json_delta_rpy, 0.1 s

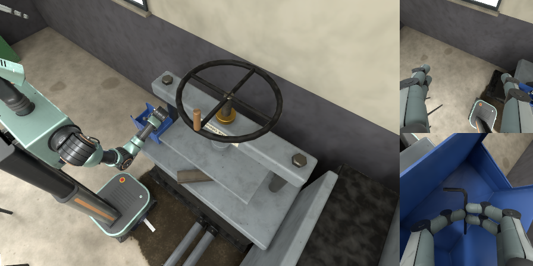R 501 -92 72, 3 49 -87, 65 65 39, 0, tips 0 -10 129, 12 7 130, -12 5 131. L 303 487 682, 56 29 -77, 41 -91 -4, 126, tips 0 75 145, 12 -74 147, -12 -74 147. Camera 66 -825 1247, 41 33 -85, 62 -78 0

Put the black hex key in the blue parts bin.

{"right": {"position": {"x": 1.3, "y": 1.7, "z": -13.4}, "rotation": {"roll": -0.7, "pitch": 0.3, "yaw": 1.6}}}
